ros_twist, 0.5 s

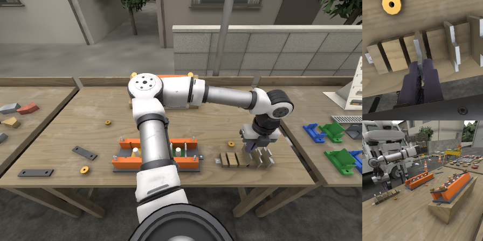R 566 -269 97, 0 0 -100, 0 -100 0, 6. Base. Head 0 45. Camera 251 -1 571, 71 0 -71, 0 -100 0

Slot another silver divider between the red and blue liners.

twist: {linear: {x: 0.011, y: 0.195, z: 0.080}, angular: {x: 0.00, y: 0.00, z: 0.00}}
gripper: {position: 0.000}
cmd_vel: {linear: {x: 0.000, y: 0.000}, angular: {z: 0.000}}
head: {pan: 0.00, tilt: 0.00}
